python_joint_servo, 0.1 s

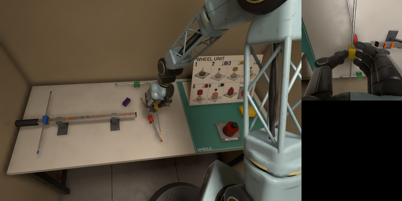R joints 49 36 10 122 -1 21 -76, 498 -330 129, 8 6 -99, 79 60 10, 18, tips 0 -21 175, 30 17 177, 0 20 178, -30 17 177. Torso joints 632. Base. Camera 314 187 929, 23 -53 -81, -87 -49 8
arm.servo_j([0.848, 0.623, 0.183, 2.131, -0.023, 0.372, -1.330])
arm.gripper.move(0.018)
arm.move_thumb(0.000, -0.021, 0.175)
arm.move_index(0.030, 0.017, 0.177)
arm.move_middle(0.000, 0.020, 0.178)
arm.move_ring(-0.030, 0.017, 0.177)
torso.move(0.632)
base.move(0.000, 0.000, 0.000)

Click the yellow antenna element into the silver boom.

arm.servo_j([0.749, 0.628, 0.175, 2.086, -0.011, 0.401, -1.250])
arm.gripper.move(0.003)
arm.move_thumb(0.000, -0.013, 0.173)
arm.move_index(0.030, 0.015, 0.177)
arm.move_middle(0.000, 0.013, 0.175)
arm.move_ring(-0.030, 0.014, 0.177)
